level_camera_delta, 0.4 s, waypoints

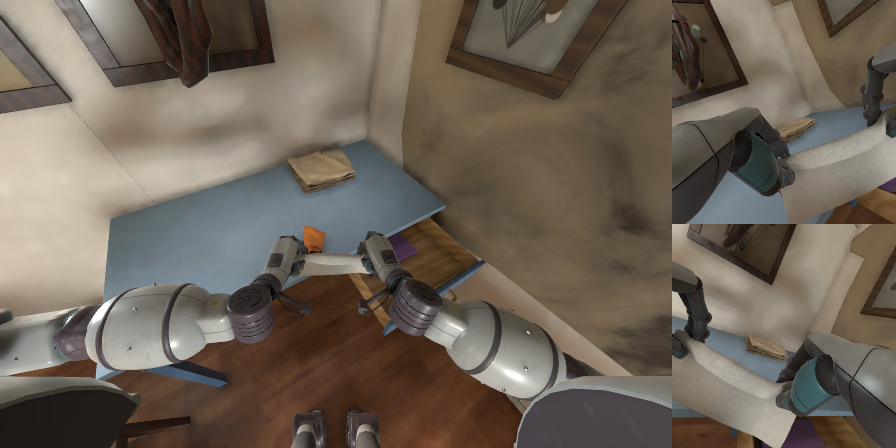R 86 581 366, -22 85 47, -4 -49 87, 10, tips 19 44 154, 29 68 156, 6 80 153. L -106 578 359, 19 85 50, 4 50 -87, 7, tips 24 -42 153, 30 -69 154, 6 -70 153. Base. Head 0 50. Camera 1544, 0 77 64, 100 0 0

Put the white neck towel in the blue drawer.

R648515584496474500490t505522493i499484494m500501500 L654516540496473500493t499484495i500510496m500502499 B500500500 E500500
